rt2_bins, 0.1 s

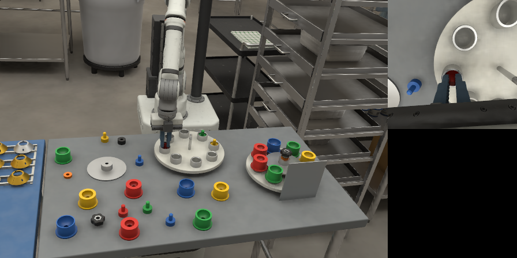R 399 -77 65, 0 0 -100, 0 100 0, 11. Base. Camera 1642 -316 912, -82 23 -52, 21 97 10

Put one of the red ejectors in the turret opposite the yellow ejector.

0 128 128 129 128 128 128 137 128 128 128
